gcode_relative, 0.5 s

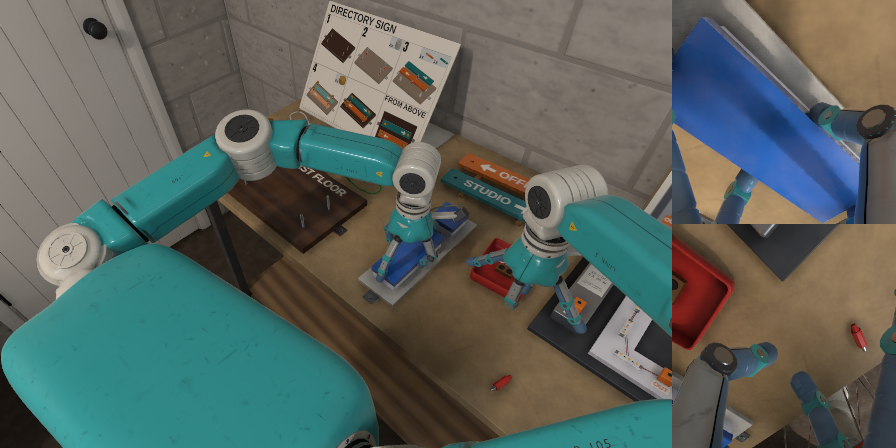R 430 -286 114, 0 0 -100, -99 17 0, 18, tips 0 -15 123, 93 0 111, 0 16 124, -90 0 114. L 464 -72 36, 0 0 -100, -17 -99 0, 51, tips 0 32 123, 87 0 115, 0 -33 122, -82 0 118. Base. Camera -33 -296 704, 53 43 -73, 58 -81 -5

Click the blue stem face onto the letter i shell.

T2 G91 G1 X0.4 Y-0.4 Z5.1 A0.0 B0.0 C0.0 S58.0
T2 M100 (thumb) 0.0 32.8 12.6
T2 M100 (index) 2.9 0.0 -1.6
T2 M100 (middle) 0.0 -41.6 21.2
T2 M100 (ring) -3.0 0.0 -1.3
